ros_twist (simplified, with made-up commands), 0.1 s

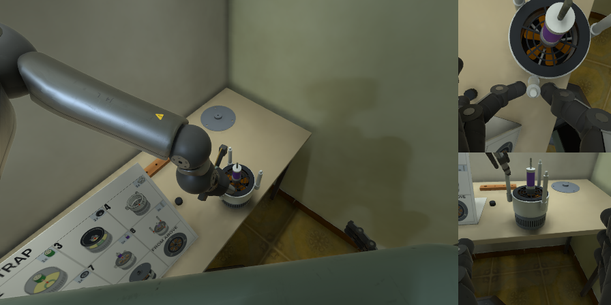R 180 -278 227, 80 55 -23, 58 -81 10, 126, tips 0 -75 145, 23 74 147, 0 74 147, -23 74 147. L 403 -14 208, 34 -20 -92, -56 -83 -2, 14, tips 0 15 144, 23 -78 145, 0 -16 145, -23 -79 145. Base. Camera 124 -9 776, 57 -6 -82, -11 -99 0

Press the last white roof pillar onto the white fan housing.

right_twist: {linear: {x: 0.000, y: 0.000, z: 0.000}, angular: {x: 0.00, y: 0.00, z: 0.00}}
right_gripper: {position: 0.126}
right_thumb: {thumb_x: 0.000, thumb_y: 0.000, thumb_z: 0.000}
right_index: {index_x: 0.000, index_y: 0.000, index_z: 0.000}
right_middle: {middle_x: 0.000, middle_y: 0.000, middle_z: 0.000}
right_ring: {ring_x: 0.000, ring_y: 0.000, ring_z: 0.000}
left_twist: {linear: {x: 0.001, y: 0.001, z: 0.100}, angular: {x: 0.00, y: 0.00, z: 0.00}}
left_gripper: {position: 0.021}
left_thumb: {thumb_x: 0.000, thumb_y: 0.013, thumb_z: 0.003}
left_index: {index_x: 0.000, index_y: -0.036, index_z: -0.022}
left_middle: {middle_x: 0.000, middle_y: 0.000, middle_z: 0.000}
left_ring: {ring_x: 0.000, ring_y: -0.030, ring_z: -0.022}
cmd_vel: {linear: {x: 0.000, y: 0.000}, angular: {z: 0.00}}
